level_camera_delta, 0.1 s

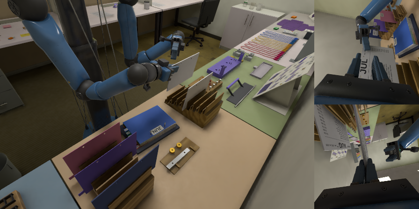R 97 390 659, 67 26 70, -71 -7 70, 8. L 105 385 792, -19 0 -98, 0 100 0, 32. Base. Camera 656, 3 68 73, 100 -5 0

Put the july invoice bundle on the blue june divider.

R495478483509500506492 L500500500 B500500500
